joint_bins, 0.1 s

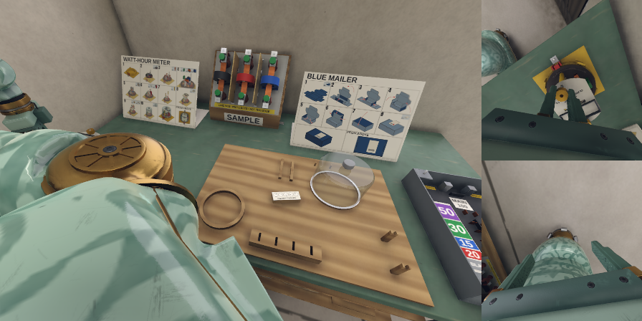R joints 28 23 -116 49 -160 26 -58, 167 -253 440, -1 0 -100, -63 -78 0, 110. L joints 87 145 -94 65 134 -101 129, -152 734 1020, 0 0 -100, 2 100 1, 21. Torso joints 329. Base. Head 58 44. Camera 112 70 1369, 38 61 -69, 85 -52 0

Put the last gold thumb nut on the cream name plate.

128 128 128 128 128 128 128 255 129 127 127 126 128 128 127 1 128 128 128 128 128 128
